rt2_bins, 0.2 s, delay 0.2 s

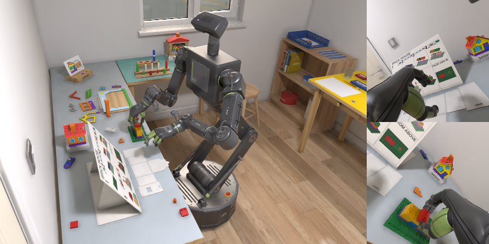R 424 -144 86, -2 -13 -99, 98 -21 0, 26, tips 16 24 124, 23 66 125, 6 65 125, -11 43 56, -22 42 50. L 456 98 113, 55 -16 -82, -83 -5 -55, 54, tips 15 -12 124, 23 -81 126, 7 -81 125, -10 -40 66, -21 -39 59. Base. Camera 1033 1226 1109, -47 -68 -56, -84 54 3

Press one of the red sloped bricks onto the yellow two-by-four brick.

0 128 128 124 134 126 128 226 129 140 121 127 122 126 128 123 125 128 128 128 128 128 129 128 128 128 128 128 128 111 128 128 128 128 128 128 128 128 128 128 128 128 128 128 128 128 128 128
